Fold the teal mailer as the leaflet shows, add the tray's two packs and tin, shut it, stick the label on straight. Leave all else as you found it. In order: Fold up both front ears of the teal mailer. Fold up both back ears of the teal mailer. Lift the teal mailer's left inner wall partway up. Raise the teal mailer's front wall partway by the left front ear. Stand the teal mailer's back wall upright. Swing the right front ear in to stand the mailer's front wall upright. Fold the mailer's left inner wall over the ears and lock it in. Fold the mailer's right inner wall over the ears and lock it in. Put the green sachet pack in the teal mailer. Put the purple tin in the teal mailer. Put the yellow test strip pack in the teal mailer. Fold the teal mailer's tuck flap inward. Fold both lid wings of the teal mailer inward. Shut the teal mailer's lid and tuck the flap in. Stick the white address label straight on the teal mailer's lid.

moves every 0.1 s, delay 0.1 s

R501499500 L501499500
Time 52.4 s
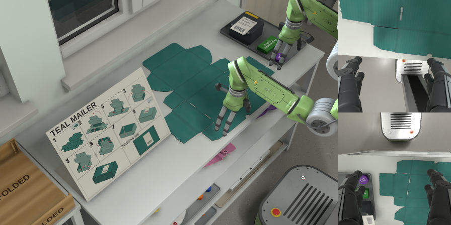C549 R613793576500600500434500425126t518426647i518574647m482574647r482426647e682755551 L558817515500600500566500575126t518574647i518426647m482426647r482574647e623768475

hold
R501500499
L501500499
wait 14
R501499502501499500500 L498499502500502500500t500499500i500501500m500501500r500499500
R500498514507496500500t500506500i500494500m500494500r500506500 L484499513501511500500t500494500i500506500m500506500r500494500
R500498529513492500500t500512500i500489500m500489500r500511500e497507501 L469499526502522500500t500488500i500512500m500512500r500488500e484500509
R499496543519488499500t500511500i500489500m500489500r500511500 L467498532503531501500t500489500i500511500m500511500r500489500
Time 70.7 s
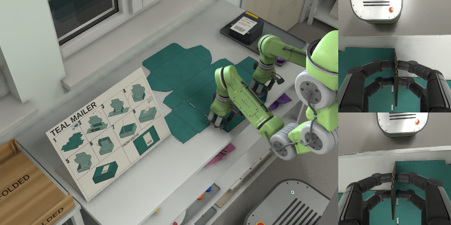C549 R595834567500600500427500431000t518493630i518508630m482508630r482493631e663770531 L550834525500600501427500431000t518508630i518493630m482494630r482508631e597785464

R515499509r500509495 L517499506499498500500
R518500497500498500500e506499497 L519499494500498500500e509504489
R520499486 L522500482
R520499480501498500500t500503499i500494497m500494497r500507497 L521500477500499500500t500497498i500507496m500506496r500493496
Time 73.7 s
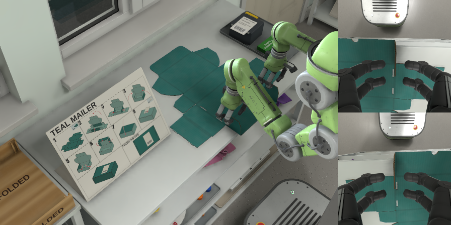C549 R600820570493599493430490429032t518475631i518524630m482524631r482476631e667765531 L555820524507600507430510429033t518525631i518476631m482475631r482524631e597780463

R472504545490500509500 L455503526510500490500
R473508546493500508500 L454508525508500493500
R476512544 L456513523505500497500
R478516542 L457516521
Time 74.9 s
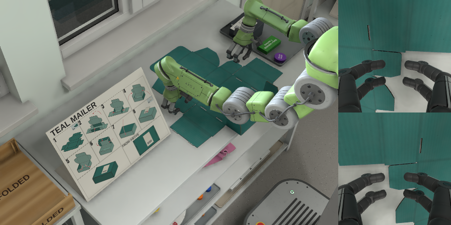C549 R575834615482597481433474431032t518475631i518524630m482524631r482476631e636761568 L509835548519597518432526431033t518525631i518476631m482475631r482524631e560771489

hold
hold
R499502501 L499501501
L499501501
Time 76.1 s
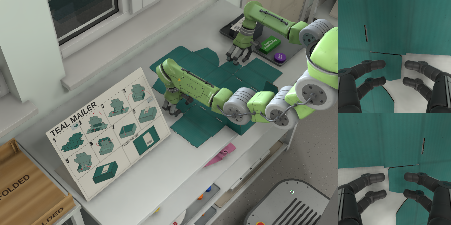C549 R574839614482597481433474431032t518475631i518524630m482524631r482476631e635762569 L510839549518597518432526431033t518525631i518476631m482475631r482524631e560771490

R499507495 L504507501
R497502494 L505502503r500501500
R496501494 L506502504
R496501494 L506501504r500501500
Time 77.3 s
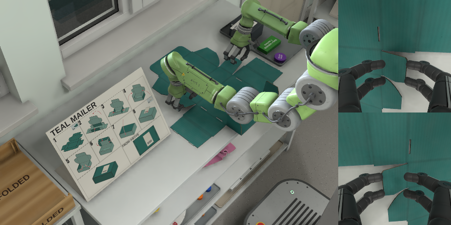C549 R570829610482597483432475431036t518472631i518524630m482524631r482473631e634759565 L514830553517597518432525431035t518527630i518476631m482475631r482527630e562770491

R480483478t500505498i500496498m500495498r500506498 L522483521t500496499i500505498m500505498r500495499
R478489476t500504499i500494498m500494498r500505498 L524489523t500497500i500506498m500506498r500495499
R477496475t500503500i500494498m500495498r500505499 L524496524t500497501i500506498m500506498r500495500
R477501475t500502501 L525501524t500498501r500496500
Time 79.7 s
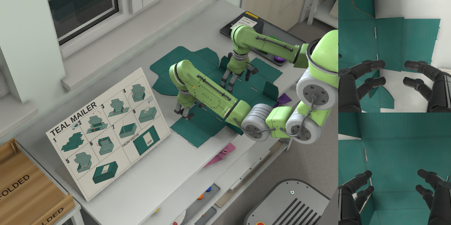C549 R568830570500600501430500429092t519446647i518554647m482554646r482446646e640765540 L520824526518596519432526431033t518525631i518476631m482476630r482525631e574777474

R502524496 L486525458
R501520499 L486529467
R501515500 L491520481
R501512500
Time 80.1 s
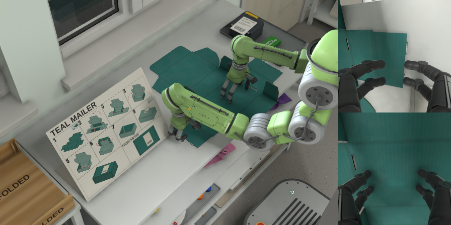C549 R568837569500600500430500429092t519446647i518554646m482553646r482445646e640768540 L515834512519596519432527431033t518525631i518476631m482476630r482525631e574780469

R503513500
R503513500r500501501
Rt500501500
Rm500502501
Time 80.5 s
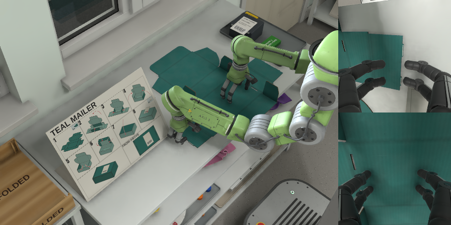C549 R568838569499600500430499429092t519445646i518554646m482553646r482445646e639768540 L515834512518597519432526431033t518525631i518476631m482476630r482525631e574781469

Rr500502502
Ri500501501 L500500501
L500504502
Rr500502502 L500510502
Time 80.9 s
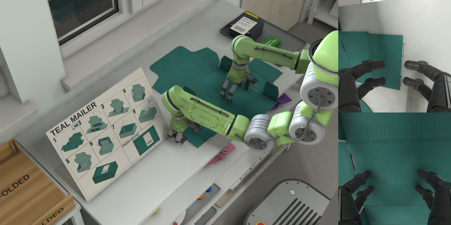C549 R568837569499600501430499429092t519446646i518554646m482553647r482445646e640768540 L515835512518597519432526431033t518525631i518476631m482476630r482525631e574781469

Ri500501501m500503500 L501515503
L501517503500499500500
L502513504
Rr500503501 L504506505
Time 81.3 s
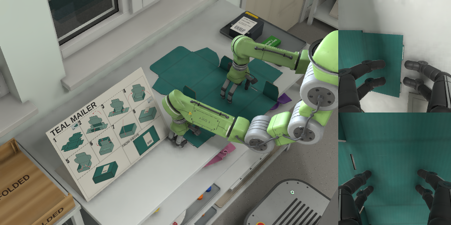C549 R568837569499600501430500429091t519446646i518554646m482553647r482445647e639768540 L515840513518597519433526431033t519525631i518476631m482476630r482525631e574782469

L505503506
Rm500504500 L505503507
Ri500502501 L505501506t500499500
Rr500503502 L504497504
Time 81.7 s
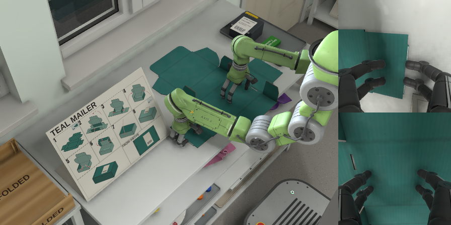C549 R568837569499600501430500429091t519446646i518554646m482553647r482445646e639768540 L517840515517597518432525431036t518527631i518476631m482476630r482526631e575782470

L504492504t500496499r500498499
Rm500504500r500504502 L504487504500500499500t500495499r500497499
L507483506t500494498r500496498
Ri500503501 L510481510r500495498
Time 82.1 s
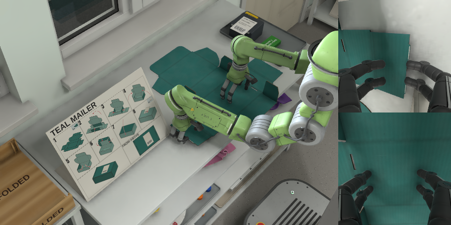C549 R568837568499600500430500428090t519446646i518553646m482556647r482444647e639768540 L518835515517597518432525431036t518528632i518476631m482476630r482528632e575781470

Rr500505501 L512480513t500493498r500494498
Ri500504501m500498500r500506501 L515481516t500492498e505498503
Rm500497500 L509490510t500492498r500494498e502500502
Ri500505501r500507501 L496504496t500493499r500495499e496501498
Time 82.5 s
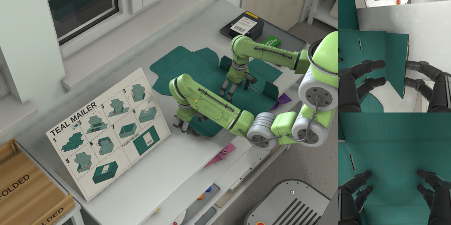C549 R568837569499600500430499428091t519446646i518553647m482556647r482444646e639768540 L521826519517597518432525431032t518524629i518476631m482476630r482523629e577779471

Re501503499 L486515486e493504496
L485522485r500500501
L489526489t500499500r500503501
Rr500505502 L495528496t500503501r500503501
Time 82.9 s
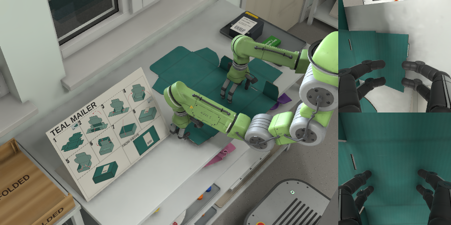C549 R568837569499600500430499428092t519446646i518555647m482555647r482446646e639768540 L516835514518597519433526431028t518519629i518476631m482476630r482522630e574782470

Rm500499500 L499522500t500505501
L500510501r500501501
Rr500506502
hold
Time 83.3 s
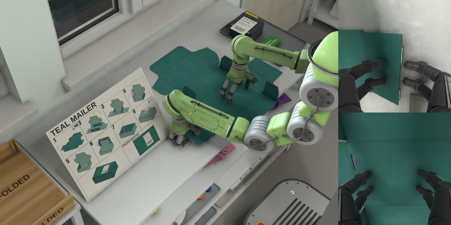C549 R568837569499600500430500428092t519446646i518554647m482554647r482445646e639768540 L516840513518597519433526431033t518524630i518476631m482476630r482524631e574783470

hold
L509500510
L517498518
L517491518
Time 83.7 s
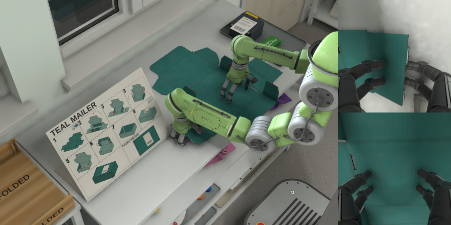C549 R568837569499600500430500428092t519446646i518554647m482554647r482445647e639768540 L520840517518597519433526431033t518524630i518476631m482476630r482524631e577783470

L514481515
L511473514
L511469514
L514467516
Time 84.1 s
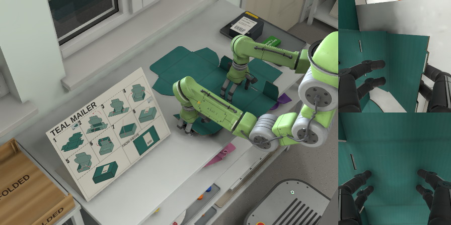C549 R568837569499600500430500428092t519446646i518554647m482554647r482445647e639768540 L526829523517597519433525431033t518525630i518476631m482476630r482525631e579781471

Rr500507501 L518466520
L521468524
Ri500504500 L524472527500500499500r500499499
L527478530502500497500t500499500
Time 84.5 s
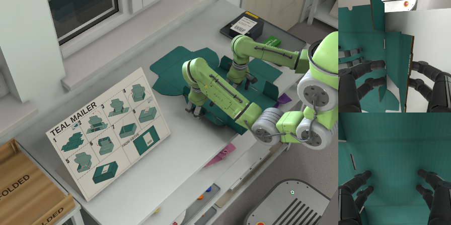C549 R568837569499600500430500428092t519446646i518555647m482554647r482446646e639768540 L535815532517597519433526431033t518525631i518476631m482476630r482525631e581775474

Re501503499 L529483532505500495500e503495508
Re501502499 L529490532506500494500e503500507
L528496532506500493500
Ri500503501 L526501530506500494500
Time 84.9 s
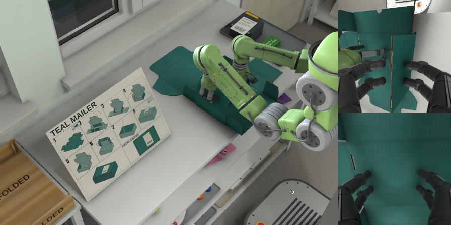C549 R568837569499600500430500428092t519446646i518555646m482555647r482446646e639767540 L548809546525593526435536433033t518525631i518476631m482476630r482524630e583774477

L521504524504500496500
L502498503498500502500
Rr500507502 L482489483492500507500
Ri500502501 L471485471492500507500
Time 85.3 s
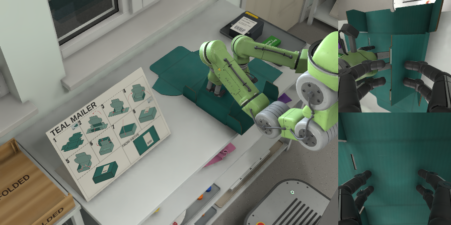C549 R568837569499600500430500428092t519446646i518555646m482555647r482446646e639767540 L550808548523595524434533432033t518524631i518476631m482476630r482524630e583773479

Rr500506502e500505500 L468486466494500505500e495483493
L470484466496500503500t500498499i500504498m500503499r500497499
Rm500499500 L479483466497500503500t500496498i500507497m500506498r500494498
L503494468495500505500t500495498i500508497m500507497r500493497
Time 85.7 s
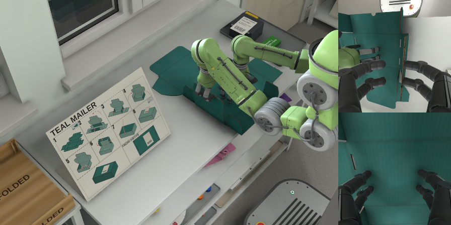C549 R568837569499600500430500428092t519446646i518554647m482554647r482445647e639768540 L538801533517597518433525430028t518522630i518479629m482478629r482522629e582766475

Rr500507502 L527506471492500507500t500497499i500504499m500504499r500496499
L538513473490500508500t500497499i500504499m500505499r500495499
L540515474490500508500t500499502i500501503m500501503r500499503
L539517476492500507500t500498502i500502503m500502503r500498503
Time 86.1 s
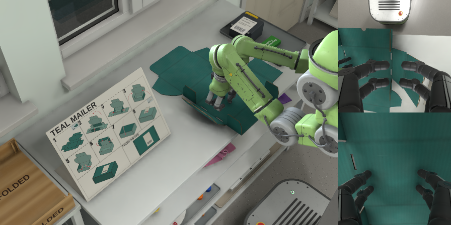C549 R568837569499600501430500428092t519446646i518555647m482554647r482446647e639768540 L552804520505600507431508428018t518518629i518484628m482484628r482516628e597769463

L536519478494501505500t500497502i500502502m500503502r500498502
L533522481496500502500t500496501i500504501m500504501r500496501
L531525484497500500500t500495500i500505500m500505500r500495500
L530526485t500496500i500505500m500505500r500495500
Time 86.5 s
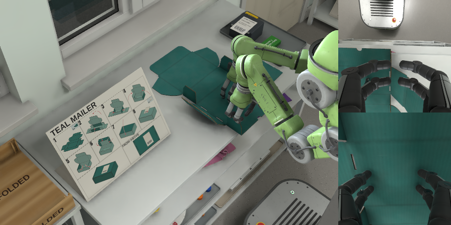C549 R568837569499600501430500428092t519446646i518555647m482554647r482446647e639768540 L567813511499600501431500428011t518514631i518487631m482487631r482513631e607774450

Rm500501500 L527524487t500496500i500505500m500505500r500495500
Ri500502501 L516515493t500496500i500505500m500505500r500495500
L504506498t500496500i500505500m500505500r500495500
Rr500507501 Lt500496500i500504500m500504500r500495500
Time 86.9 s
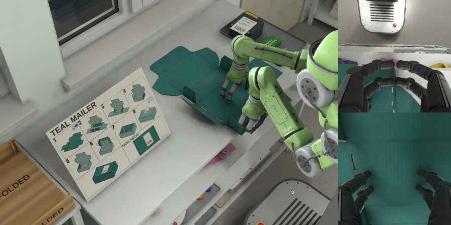C549 R568837569499600501430500429092t519446646i518555647m482554647r482446647e639768540 L575820507500600500431500428000t518509631i518493631m482493631r482507631e610776442

Lt500496500e503483496
Lt500499499i500503498m500503498r500497498e503483496
Lt500498498i500505497m500506497r500495497
hold
L499501502
Ri500501500
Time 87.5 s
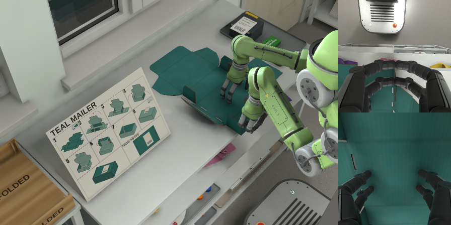C549 R568837569499600500430500429093t519446646i518555647m482554647r482446646e639768540 L575820508500600500431500428000t518507631i518495631m482494631r482506631e610776443

Lm500504497
Ri500500501 Lr500496497
Rr500506502
L498507501
L498518500r500497498
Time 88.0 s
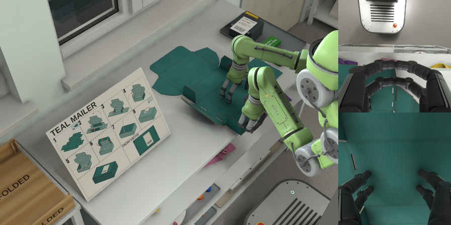C549 R568837569499600501430500429093t519446646i518555646m482555647r482446646e639768540 L575820508500600500431500428000t518507631i518495631m482494631r482506631e610777443

L497526500t500499499i500503498
Ri500500501 L497528501m500503498
L498529500
L498529500r500497498
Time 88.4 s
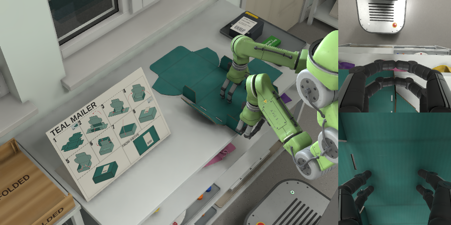C549 R568837569499600501430500429092t519446646i518555646m482555647r482446647e639768540 L574831508500600500431500428000t518508631i518495630m482494631r482506631e611781442

Rr500506501 L497519501
Ri500499501 L496503503
L495492505
L495489505
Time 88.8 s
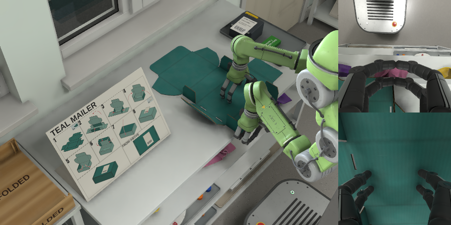C549 R568837569499600501430500429092t519446646i518555646m482555647r482446646e639768540 L573837508500600500430500428000t518508631i518495630m482494631r482506630e611782443

L495489506m500502498
Rm500499500 L494488506r500498498
L492486508
L489483511
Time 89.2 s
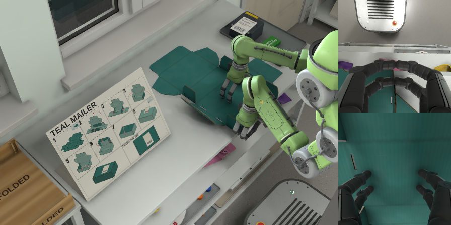C549 R568837569499600501430500429092t519446646i518555646m482555647r482446646e639768540 L571831510500600500431500428000t518508631i518495630m482494630r482506630e609781446

L486482515r500499499
L484483518m500501499
Ri500498502r500505502 L482486520i500502498r500499499
L480490521m500500499
